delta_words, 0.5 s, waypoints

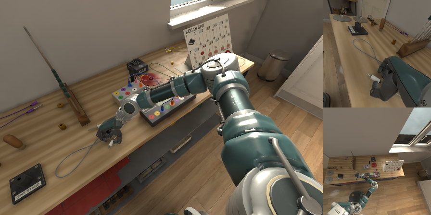R -224 591 308, -6 93 -36, -98 0 17, 15, tips 18 26 106, 17 68 108, 6 43 74, -10 40 66, -21 39 60. Base. Camera 597, 0 76 65, 100 0 0

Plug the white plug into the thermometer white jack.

R right 1 down 15 open 1t500500500i500500500m500500500r500500499l500500500 B500500500
